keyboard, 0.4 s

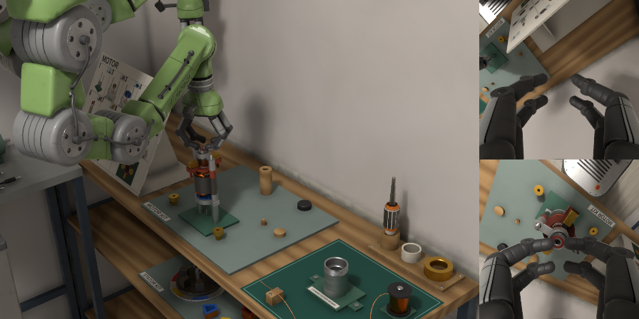R -114 730 1475, 1 100 0, -95 1 31, 12, tips 18 -14 130, 18 14 131, -18 13 131, -18 -14 131. L -148 591 1782, 1 100 0, -1 0 100, 33, tips 18 25 146, 18 -24 146, -18 -25 147, -18 24 147. Base. Camera 927, -2 46 89, 100 5 0

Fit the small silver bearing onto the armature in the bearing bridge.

R> f15 x12 thumb 0 4 -2 index 0 -6 -2 middle 0 -4 -3 ring 0 5 -3 L> s1
